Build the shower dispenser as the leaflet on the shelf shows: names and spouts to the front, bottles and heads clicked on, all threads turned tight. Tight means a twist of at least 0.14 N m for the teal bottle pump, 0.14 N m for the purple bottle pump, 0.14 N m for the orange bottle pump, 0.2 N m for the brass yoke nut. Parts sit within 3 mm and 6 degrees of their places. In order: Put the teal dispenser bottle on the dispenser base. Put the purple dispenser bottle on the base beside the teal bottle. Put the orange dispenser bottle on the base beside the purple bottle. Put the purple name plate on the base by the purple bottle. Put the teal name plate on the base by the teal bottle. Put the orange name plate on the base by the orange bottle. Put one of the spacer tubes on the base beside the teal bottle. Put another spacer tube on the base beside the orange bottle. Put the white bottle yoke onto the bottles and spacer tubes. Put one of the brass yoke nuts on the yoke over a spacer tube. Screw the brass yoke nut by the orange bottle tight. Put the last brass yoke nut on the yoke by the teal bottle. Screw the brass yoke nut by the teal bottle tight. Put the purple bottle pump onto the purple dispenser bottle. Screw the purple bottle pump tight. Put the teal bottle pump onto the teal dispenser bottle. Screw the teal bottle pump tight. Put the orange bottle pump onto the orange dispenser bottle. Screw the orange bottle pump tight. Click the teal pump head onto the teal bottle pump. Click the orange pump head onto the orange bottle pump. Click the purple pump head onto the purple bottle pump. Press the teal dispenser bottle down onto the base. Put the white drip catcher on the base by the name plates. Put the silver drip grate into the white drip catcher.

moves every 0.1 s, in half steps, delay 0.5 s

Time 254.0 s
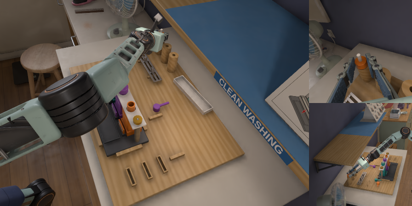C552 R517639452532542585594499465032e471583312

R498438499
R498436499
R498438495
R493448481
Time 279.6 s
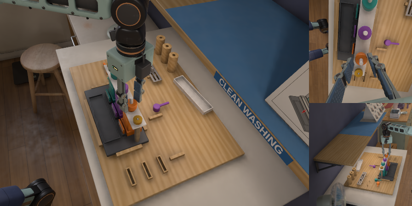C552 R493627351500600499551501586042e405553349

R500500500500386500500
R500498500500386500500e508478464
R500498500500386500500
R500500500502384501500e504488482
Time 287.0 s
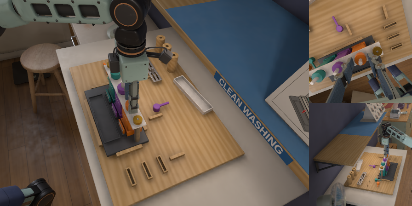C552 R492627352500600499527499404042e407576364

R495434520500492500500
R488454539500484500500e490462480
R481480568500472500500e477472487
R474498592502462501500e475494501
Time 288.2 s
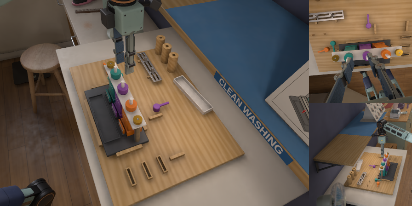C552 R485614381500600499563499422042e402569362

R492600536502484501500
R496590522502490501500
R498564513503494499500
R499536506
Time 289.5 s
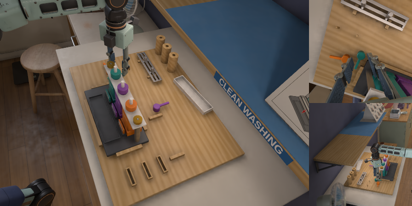C552 R478650410500600500588500453042e399586370

R500522500
R500512500
hold
hold
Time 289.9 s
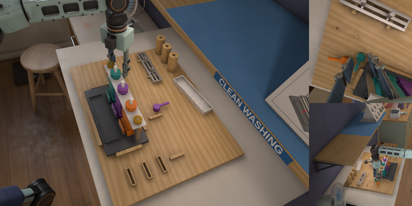C552 R478656410500600500588500453042e399588370

R500500500500500500474
hold
hold
hold
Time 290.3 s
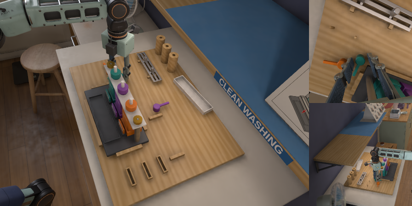C552 R478659410500600500588500453042e399590371

hold
hold
R500498500
R500486500e500502500
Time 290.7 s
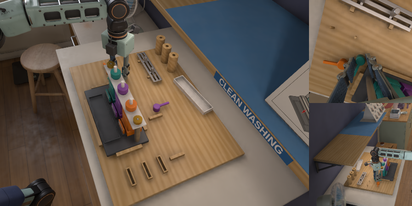C552 R478659410500600500588500453025e399590371

R500470500
R498444499
R501418498
R501398494
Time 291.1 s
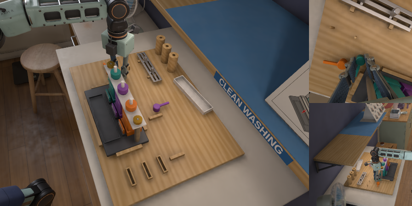C552 R478659410500600500588500453024e399590371

R503388488
R507392481499498502500
R509406471
R510428450
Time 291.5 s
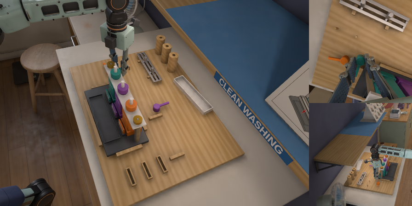C552 R478647410501600500588499453024e400585369

R504452431500498500500
R496474419
R491488416
R491496434
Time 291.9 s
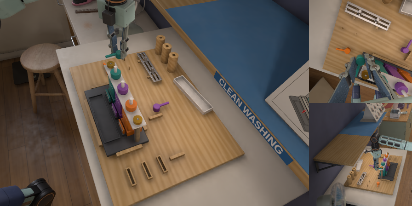C552 R480624406500600500588500453024e405575364

R493500459e480498500
R496502480
hold
hold
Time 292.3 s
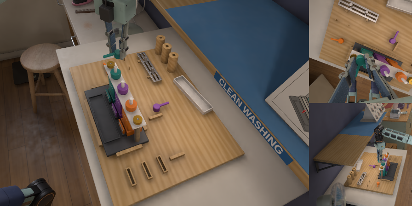C552 R479617389500600501589500454024e398567361

hold
hold
R500506500501510498500
R500510500501518498500
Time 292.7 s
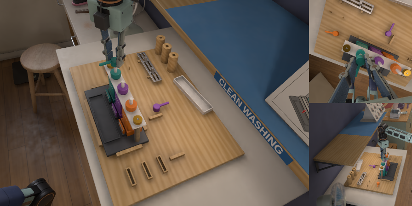C552 R478617383500600500589500454024e395567361

R499512502501516498500
R502510501
R500510500
R500512500
R500512500
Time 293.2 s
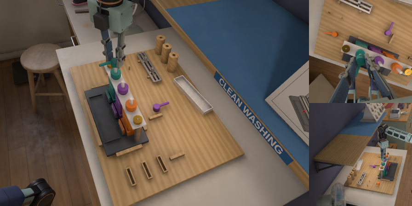C552 R478618383501600500586499448024e395568361

R500512500
R500510500
hold
R500500500
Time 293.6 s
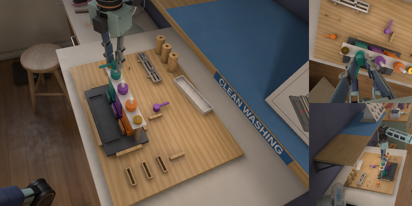C552 R478620383501600500584499445024e394569362

hold
hold
hold
hold
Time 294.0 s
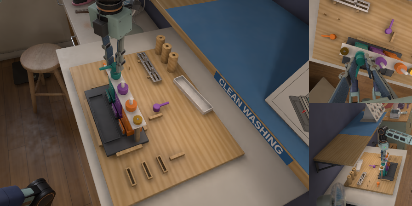C552 R478622384501600500584499445024e394569363

hold
R500502500
R500506500
R500512500
R500518500
R499524502
R502526501499500502500
R502528501
R502530501
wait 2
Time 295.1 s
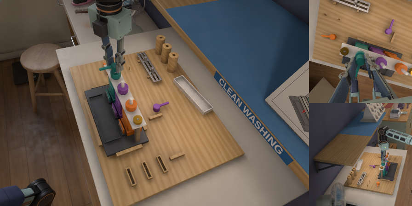C552 R478622384502600501584499445024e393569363

hold
R501520503
R501512503
R499508502
R499504502
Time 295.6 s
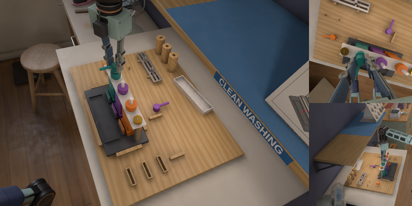C552 R478622384501600501584500445024e394569363

hold
R500502500
hold
hold
R500500500500500500524
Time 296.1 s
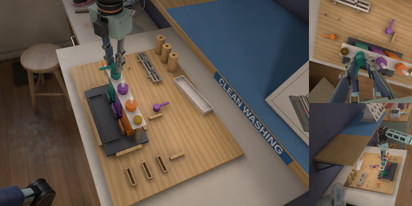C552 R478622384501600501584500445024e394569362

hold
hold
hold
hold
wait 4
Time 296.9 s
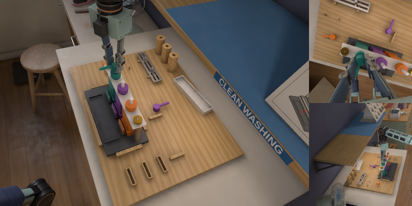C552 R478622384501600501584500445024e394569362

hold
R500498500
R500486500
R501474503
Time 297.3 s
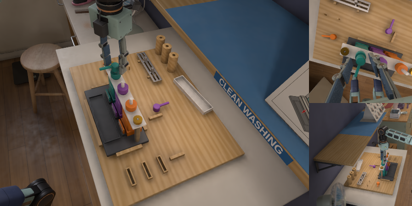C552 R478622384501600501584500445048e394569362

R499464506500496500500
R499464515500490500500
R496476536500476500500
R491496556498460499500
R485526568498446499500
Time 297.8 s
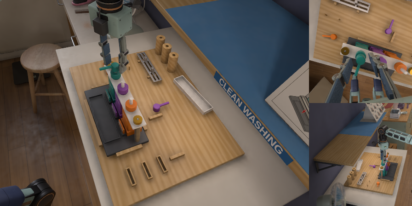C552 R478619384501600501584500445048e394568362

R480552570500436500500
R476574569500430500500
R475586563500430500500
R474596556500432500500
